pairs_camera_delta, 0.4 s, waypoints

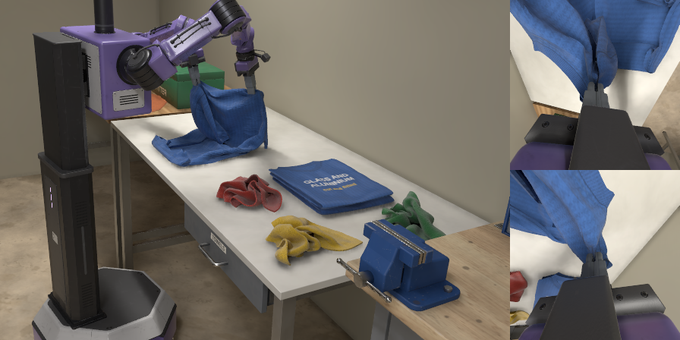R -12 -299 2148, 16 87 47, 39 -50 77, 4. L -225 -338 2190, 16 87 47, -91 31 -27, 4. Base. Camera 1546, 5 -93 -37

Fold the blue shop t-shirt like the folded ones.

R: position x=+25 y=-23 z=-48 rotation rx=+5.0 ry=+13.4 rz=+1.9 grip=+2 | L: position x=+46 y=-45 z=+6 rotation rx=+3.4 ry=+4.8 rz=-3.5 grip=-3 | base forward=+0 left=+0 turn_left=+0.0
